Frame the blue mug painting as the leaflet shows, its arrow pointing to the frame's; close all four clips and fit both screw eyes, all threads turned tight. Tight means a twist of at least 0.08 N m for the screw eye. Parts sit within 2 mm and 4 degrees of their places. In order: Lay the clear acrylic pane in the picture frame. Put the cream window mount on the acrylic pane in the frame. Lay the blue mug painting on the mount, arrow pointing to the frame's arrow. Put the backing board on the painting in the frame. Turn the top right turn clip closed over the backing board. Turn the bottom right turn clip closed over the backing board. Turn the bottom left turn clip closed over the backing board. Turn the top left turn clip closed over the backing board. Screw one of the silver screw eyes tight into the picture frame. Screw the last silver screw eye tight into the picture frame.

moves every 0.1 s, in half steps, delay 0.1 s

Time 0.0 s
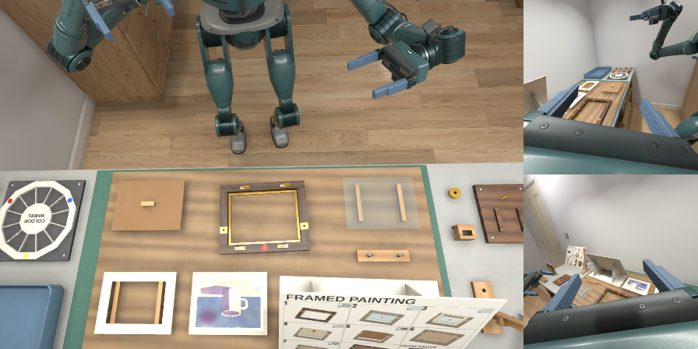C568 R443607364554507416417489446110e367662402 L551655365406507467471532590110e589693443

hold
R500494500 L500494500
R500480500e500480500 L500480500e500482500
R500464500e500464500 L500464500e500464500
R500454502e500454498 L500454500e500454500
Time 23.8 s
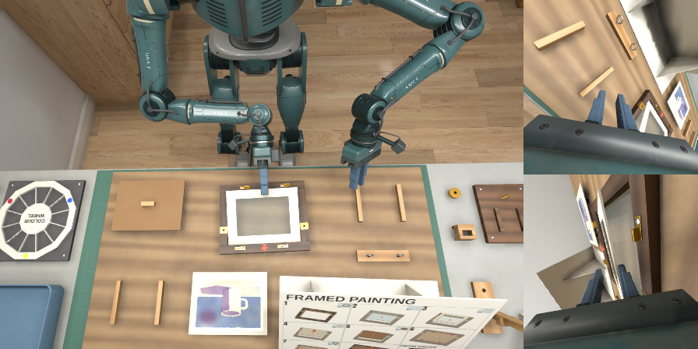C568 R493715316502544410498590544028e418692379 L556709319498580440427458446020e613653401

R500512500524500502500
R500516500528500502500
R500516500526500502500
R500516500522500501500
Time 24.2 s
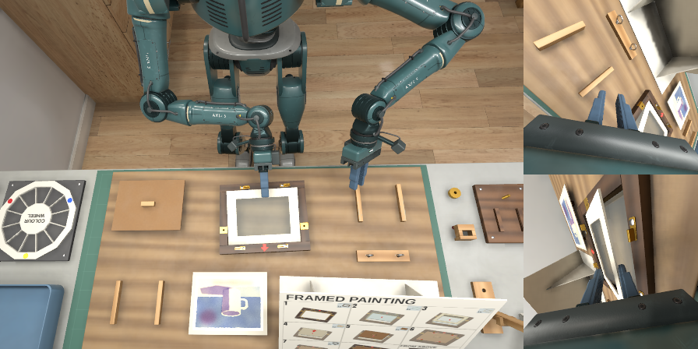C568 R493718316501561421497579561028e420691378 L556709319498580440427458446020e613653401

R500512502514500501500
R500506504508500501500
R499502508
R499500510
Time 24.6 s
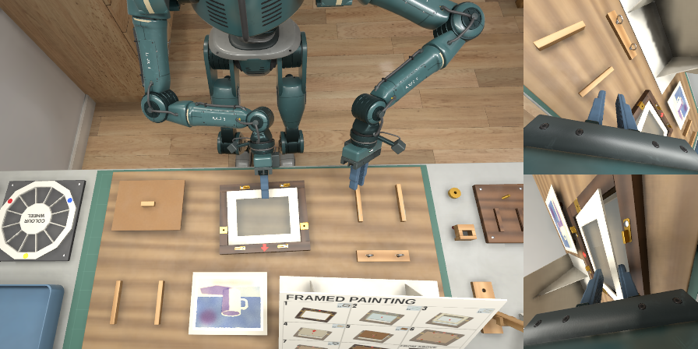C568 R493719317501567425497575567028e420691378 L556709319498580440427458446020e613653401

R499500512
R499498514
R499494516
R499492516
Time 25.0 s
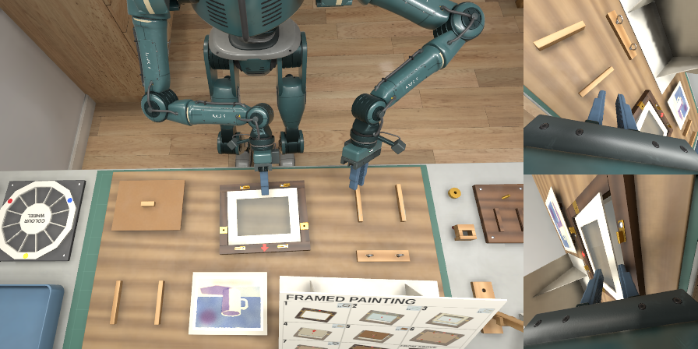C568 R493719320501566425497575566028e420691379 L556709319498580440427458446020e613653401

R499494512
hold
hold
hold
R498484500500500500540
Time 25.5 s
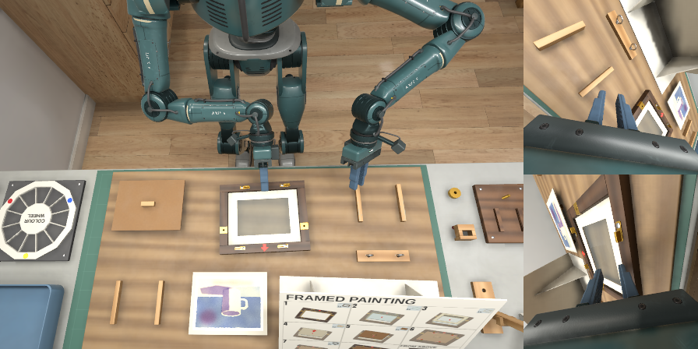C568 R493718322501566425497575566028e420692379 L556709319498580440427458446020e613653401

R494464500500500500540e495488488
R476444498496500500540e481482483
R458428493494502500540
R444426474492502499540
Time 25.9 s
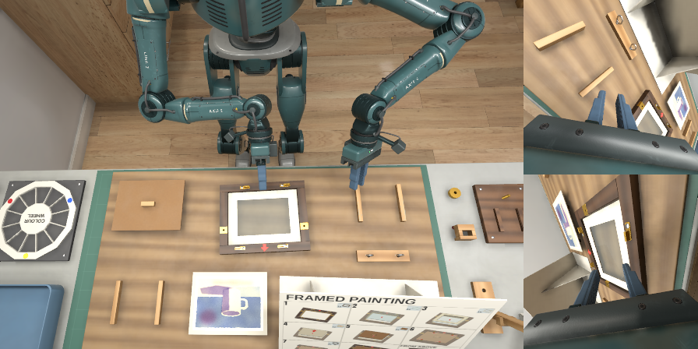C568 R490709322501565424497576565051e416689376 L556709319498580440427458446020e613653401

R435432450488502499540
R437450428488502501540
R444466412490502499536
R450482402490502499500
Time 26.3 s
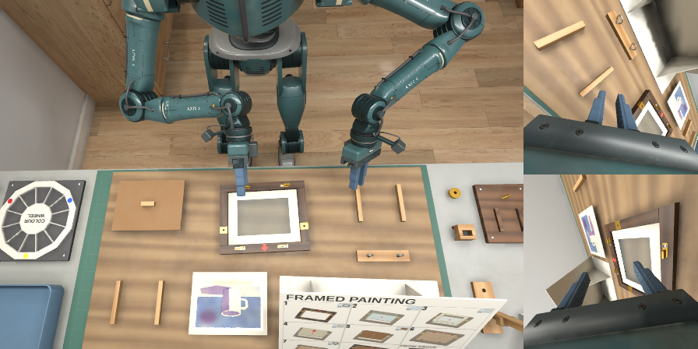C568 R476696310500559419498581559087e405682373 L556708319498580440427458446020e613653401

R457494397490502499500
R465506393490502499500
R475518394490500499500
R485530395490500499500e519484479
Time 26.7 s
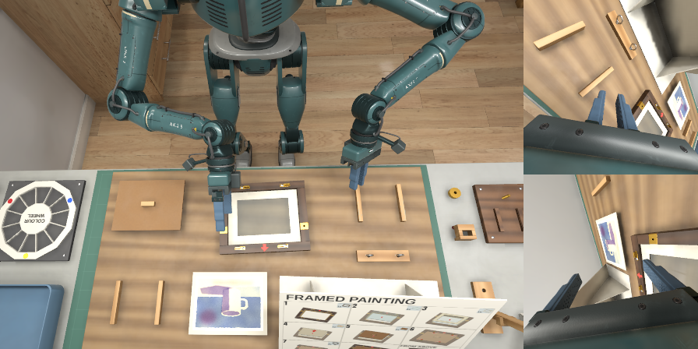C568 R467696287499554416499584554110e404678370 L556708319498580440427458446020e613653401

R493538401492500499500
R497542418494500500500
R504542440494500500500
R507534462
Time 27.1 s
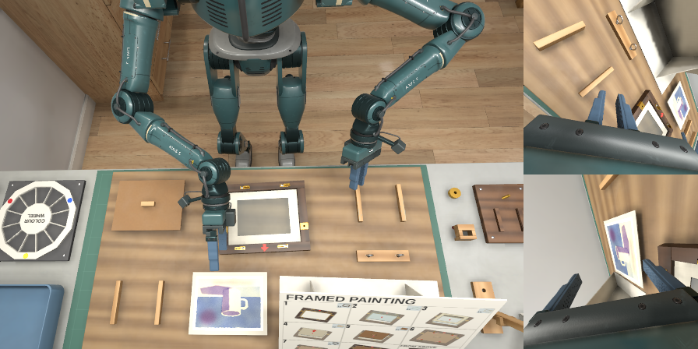C568 R465704267499549413499587549110e411676366 L556709319498580440427458446020e613653401

R505524478498500500500
R505516486498500500500
R505512492
R502508496
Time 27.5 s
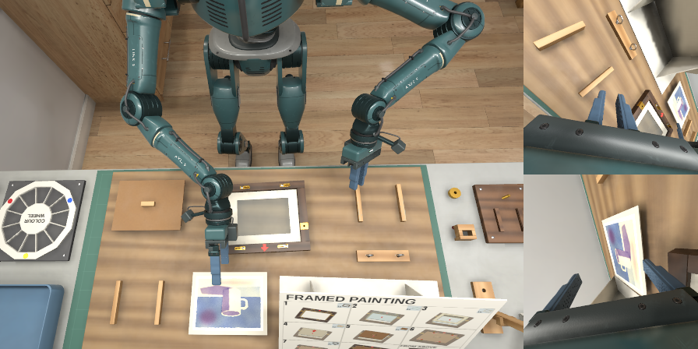C568 R465708262499547412499588547110e415677365 L556709319498580440427458446020e613653401

hold
hold
hold
hold
R500510500
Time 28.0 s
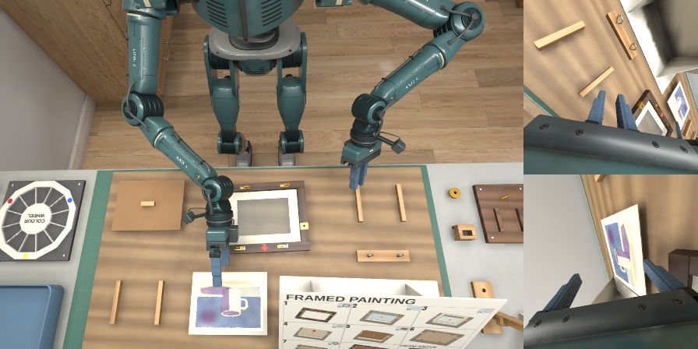C568 R466709262499547412499588547110e415677365 L556709319498580440427458446020e613653401

R502522498
R503524490
R501518484
R499514478
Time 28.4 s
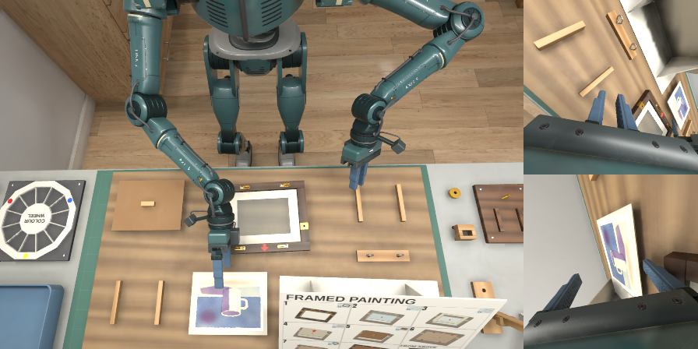C568 R466713260499547412499588547110e418677365 L556709319498580440427458446020e613653401

R499512478
R499508478
R499504482500500500460
R499500488498502502460
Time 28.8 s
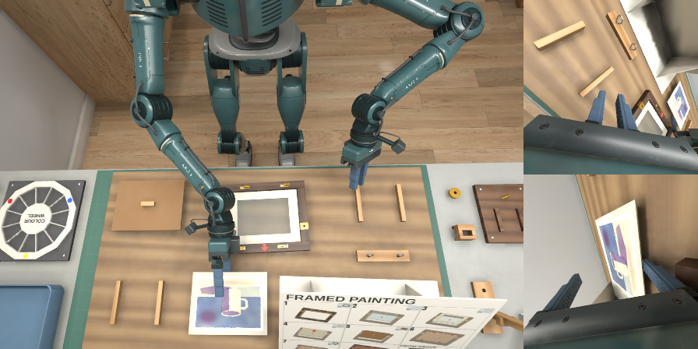C568 R466715256499547412499588547105e422676363 L556709319498580440427458446020e613653401

R500500496498502500460
R502500500498500500460
R498500500498500500460
R498498500496500500460
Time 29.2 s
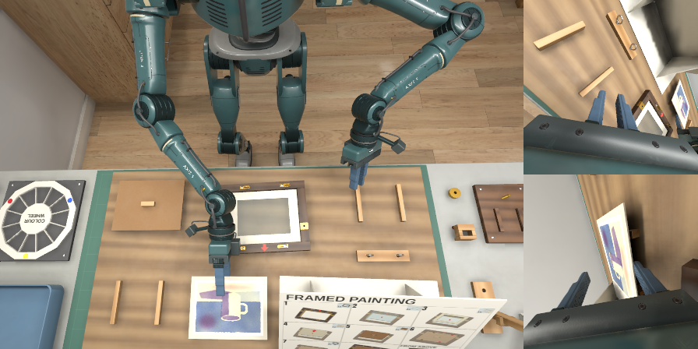C568 R466715255498546411499589546069e423676363 L556709319498580440427458446020e613653401

R500498500494500500460
R500498500492500499460
R502498500490500501460
R500498500492500501460
